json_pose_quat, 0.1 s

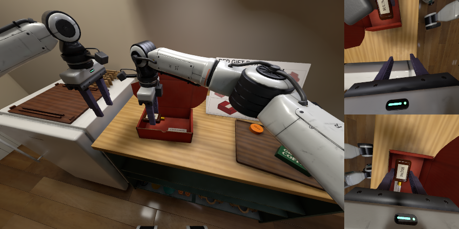R 514 79 98, 0 0 -100, 99 -12 0, 51. L 504 270 162, 0 0 -100, -99 12 0, 60. Base. Head 0 43. Camera 152 0 458, 73 0 -69, 0 -100 0
{"right": {"position": [0.514, 0.079, 0.098], "rotation": [0.002, 0.747, 0.665, -0.001], "gripper": 0.051}, "left": {"position": [0.504, 0.270, 0.162], "rotation": [0.001, 0.663, -0.749, -0.002], "gripper": 0.060}, "base": [0.000, 0.000, 0.000], "head": [-0.001, 0.759]}

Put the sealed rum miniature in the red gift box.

{"right": {"position": [0.516, 0.079, 0.058], "gripper": 0.042}, "left": {"rotation": [0.000, 0.663, -0.749, -0.002]}}
